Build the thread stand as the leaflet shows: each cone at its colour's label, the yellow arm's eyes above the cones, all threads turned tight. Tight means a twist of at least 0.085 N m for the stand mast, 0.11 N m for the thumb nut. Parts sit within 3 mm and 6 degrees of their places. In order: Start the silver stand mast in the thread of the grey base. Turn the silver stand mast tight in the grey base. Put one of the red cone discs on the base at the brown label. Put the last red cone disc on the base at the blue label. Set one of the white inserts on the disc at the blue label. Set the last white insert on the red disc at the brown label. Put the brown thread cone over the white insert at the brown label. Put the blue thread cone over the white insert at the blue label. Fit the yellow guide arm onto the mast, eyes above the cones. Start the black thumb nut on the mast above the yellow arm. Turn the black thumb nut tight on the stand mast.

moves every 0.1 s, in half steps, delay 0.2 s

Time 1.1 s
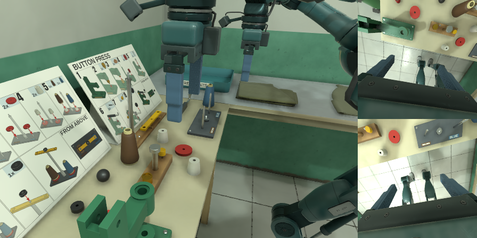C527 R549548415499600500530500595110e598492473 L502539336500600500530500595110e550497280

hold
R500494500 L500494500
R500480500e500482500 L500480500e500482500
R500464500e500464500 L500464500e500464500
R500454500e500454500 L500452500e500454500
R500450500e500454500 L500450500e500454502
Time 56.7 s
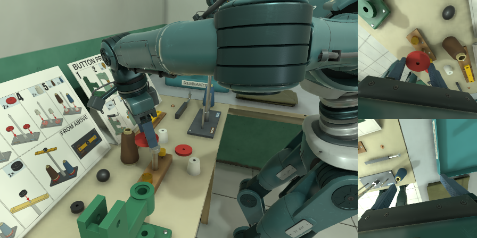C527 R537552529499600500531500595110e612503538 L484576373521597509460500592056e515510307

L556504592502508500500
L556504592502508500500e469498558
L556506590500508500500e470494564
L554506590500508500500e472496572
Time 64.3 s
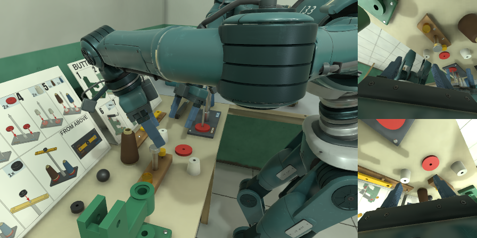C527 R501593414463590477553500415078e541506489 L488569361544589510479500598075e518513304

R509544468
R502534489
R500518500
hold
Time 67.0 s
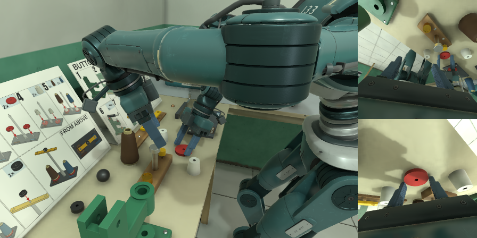C527 R503609405458588479547501412057e538521480 L488569360543590510479500598075e518513304

R507512505499500496495
R507512505499500496504
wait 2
Re496486487
Re490460467
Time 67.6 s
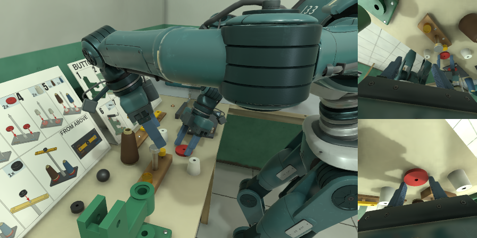C527 R503609405458588478547500412055e538521480 L488569360543590510479500598075e518513304

R499506506502502498504e491446457 Le500496500
Re492450455
Re496450450
hold
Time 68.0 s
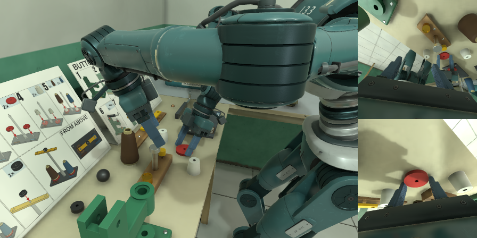C527 R504610406460589479546500411055e536512472 L488569361544589510479500598075e518513304

hold
hold
hold
hold
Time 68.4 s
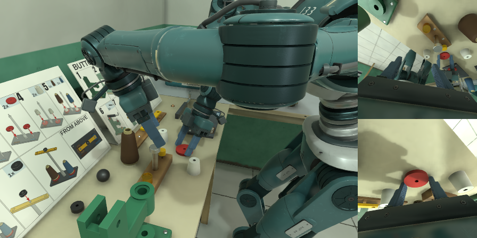C527 R503610406460589479546500411055e536508469 L488569361544589510479500598075e518513304

R500486502
R500462502e504486524
R500430498e509474539
R500408500e514450534
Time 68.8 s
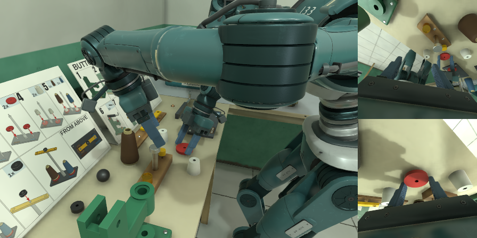C527 R503606406460589479546500411055e537506471 L488569361544589510479500598075e518513304

R498396500
R498394502
R499404508500494500500
R500418514500488500500e530442531
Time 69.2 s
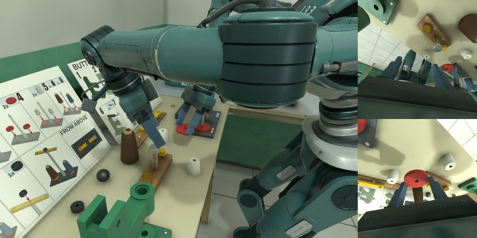C527 R503585406460589479546500411055e540492477 L488569361544589510479500598075e518513304

R500434522500478500500e529456540
R499446529500470498500
R498458535500464498500
R499468539500462500500
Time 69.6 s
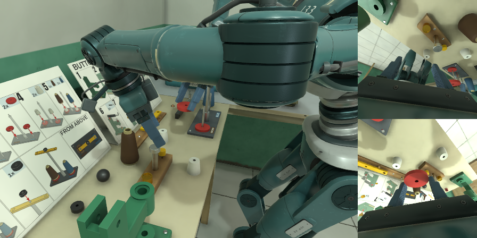C527 R504569411463589473559500419055e547483486 L488569361544589510479500598075e518513304

R499476543500462500500
R500484547500462500500
R501492551500460500500
R501496551500460500500
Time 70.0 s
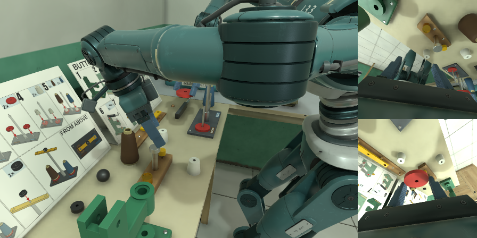C527 R503563420472589464579500439055e552486500 L488569361544589510479500598075e518513304

R501500551500460500500
R501504551500462500500
R501506551500462500500
R501508551500460500500
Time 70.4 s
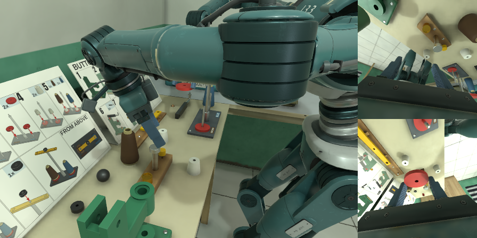C527 R503563431484589458593500464055e557495512 L488569361544589510479500598075e518513304

R501508553500460500500
R501508555500462500500
R503508552500462500500
R507508552500462500500
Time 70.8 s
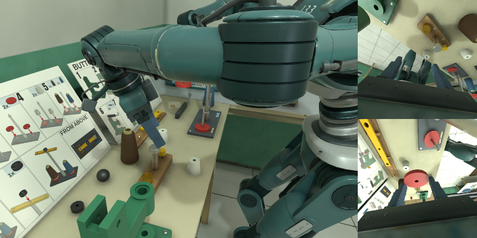C527 R504564443497589455600499492055e560503517 L488569361544589510479500598075e518513304

R509508553500462502500
R513508555500462502500
R517508552500462500500e507506507
R521508551500462500500
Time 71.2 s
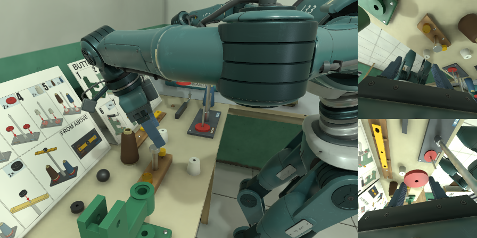C527 R506566454509589455598500520055e563507520 L488569361544589510479500598075e518513304

R528506548500460500500
R536508545500460500500
R541508538502462500500
R548506530502462500500
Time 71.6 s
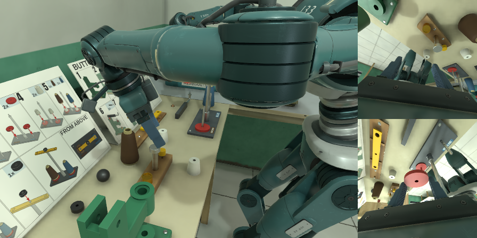C527 R512568465522589460588500548055e565509522 L488569361544589510479500598075e518513304

R553506523500462498500
R554506519500462498500
R558508519500462500500
R560514516500464500500e523498514
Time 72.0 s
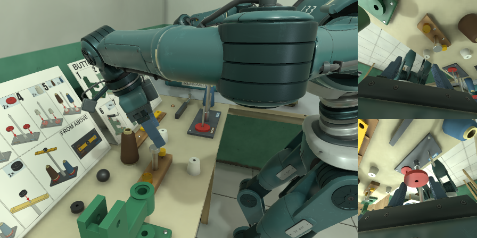C527 R522569471532589468571500571055e569509525 L488569361544589510479500598075e518513304

R557530515500472500500e523506514
R549542512500482500500e523512514
R530546509500492498500
R511542504
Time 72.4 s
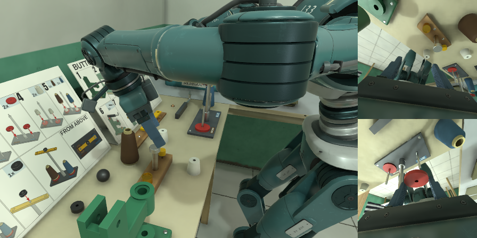C527 R534575474538589476554500584055e574511528 L488569361544589510479500598075e518513304

R500526500500500500500
R500508498
hold
hold
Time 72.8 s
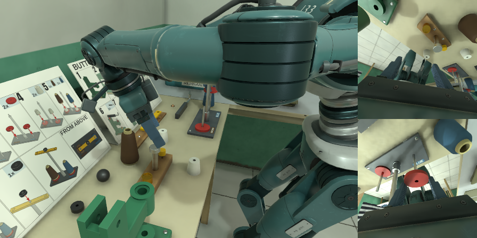C527 R536581474539589476553500585055e574513528 L488569361544589510479500598075e518513304

R500510502
R503520504
R502526502
R500528500500500502500
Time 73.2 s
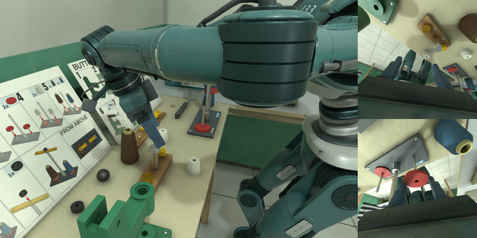C527 R536583475539589476553500585055e575514528 L488569361544589510479500598075e518513304

R500538500
R500550502
R500558502
R498562500
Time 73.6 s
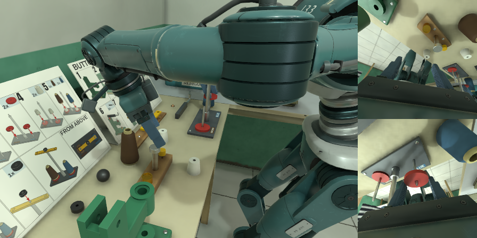C527 R536591475538589476553500585055e574518528 L488569361544589510479500598075e518513304

R498558500e486520490
R500552500
R500538502
R500526502
